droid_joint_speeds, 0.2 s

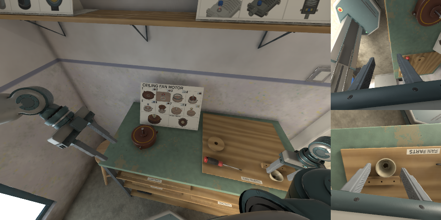R joints 68 114 -115 119 -106 46 -131, 175 -635 921, 0 1 -100, 64 77 1, 80. L joints 90 52 -91 126 -65 65 -50, 413 110 1157, -27 -50 -82, 88 -48 0, 60. Torso joints 861. Base. Camera 131 -26 1589, 68 -21 -70, -29 -96 0

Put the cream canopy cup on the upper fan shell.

[0.00, -0.11, -0.16, -0.08, -0.10, -0.15, 0.09, 0.38, 0.00, 0.00, 0.00, 0.00, 0.00, 0.00, 0.00, 0.53, 0.000, 0.000, 0.000, 0.00]
